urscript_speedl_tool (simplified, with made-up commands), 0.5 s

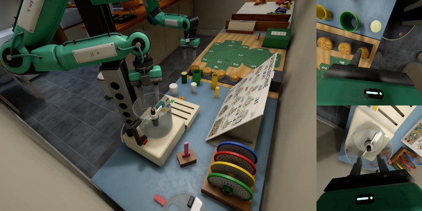R -82 379 432, 1 98 -20, 99 1 10, 46. L 145 480 921, -1 100 0, -89 0 46, 48. Base. Camera 628, -9 69 72, 99 13 0

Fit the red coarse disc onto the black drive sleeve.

right: speedl(in_tool([0.001, 0.000, -0.001, 0.00, 0.00, 0.00]), a=5)
right: rq_move(148)
left: speedl(in_tool([-0.001, 0.001, 0.000, 0.00, 0.00, 0.00]), a=5)
left: rq_move(144)
set_base([0.008, -0.011, -0.116])
